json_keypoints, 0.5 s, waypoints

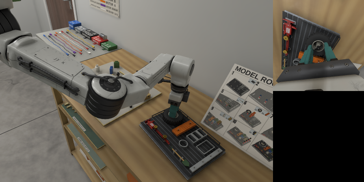R 823 -321 71, 0 0 -100, 92 40 0, 40. Base. Camera 270 -661 649, 55 58 -60, 74 -67 3
{"arm": {"points": [823.7, -320.7, 191.3, 796.1, -332.9, 71.4, 850.8, -309.1, 71.2]}, "base": [0.0, 0.0, 0.000]}

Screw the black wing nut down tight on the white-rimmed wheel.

{"arm": {"points": [822.6, -320.8, 192.1, 823.1, -351.0, 72.2, 822.7, -291.4, 72.0]}, "base": [0.0, -0.1, 0.000]}
